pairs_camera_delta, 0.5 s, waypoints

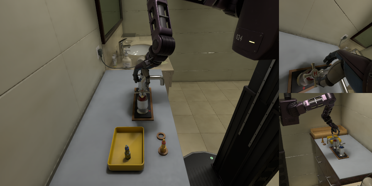R 11 -46 663, 3 84 54, -69 -38 62, 49, tips 13 9 105, 20 71 105, 5 70 105, -8 34 56, -18 33 50. Base. Camera 1321, -3 -84 -54

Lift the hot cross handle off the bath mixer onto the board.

position x=+0 y=+10 z=-4 rotation rx=-0.2 ry=-0.1 rz=+0.0 grip=+1 thumb thumb_x=+0 thumb_y=-1 thumb_z=+0 index index_x=+0 index_y=+1 index_z=+0 middle middle_x=+0 middle_y=+0 middle_z=+0 ring ring_x=+0 ring_y=+0 ring_z=+0 little little_x=+0 little_y=+0 little_z=+0 | base forward=+0 left=+0 turn_left=+0.0
